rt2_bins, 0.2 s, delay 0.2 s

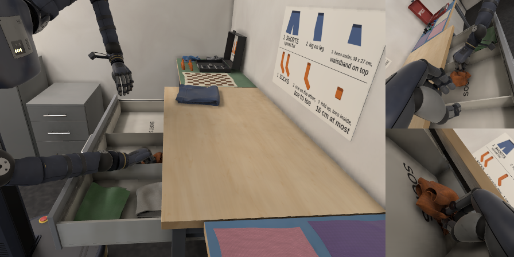R 514 -29 24, 58 12 -80, 56 66 50, 0, tips 23 52 120, 33 59 128, 6 42 121, -9 43 55, -21 43 51. L 369 248 246, 9 -24 -97, -35 90 -26, 25, tips 15 -27 125, 21 -67 126, 4 -67 126, -13 -67 122, -27 -70 109. Base. Camera 563 -877 624, 11 89 -45, 99 -10 4

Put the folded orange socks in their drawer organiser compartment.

0 128 128 128 128 128 128 255 128 128 128 128 128 128 128 128 128 128 128 128 128 128 128 128 128 128 128 128 128 187 128 128 128 128 128 128 128 128 128 128 128 128 128 128 128 128 128 128
